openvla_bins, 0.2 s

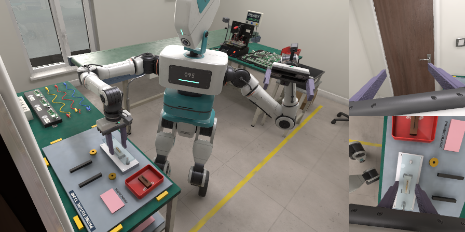R -243 139 902, -7 82 58, -73 35 -58, 49. L 381 -86 704, -42 56 -72, -91 -30 29, 128. Base. Camera 716, 7 -81 -58

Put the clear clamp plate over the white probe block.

128 127 129 128 128 128 79 128 128 128 128 128 128 255 128 128 128
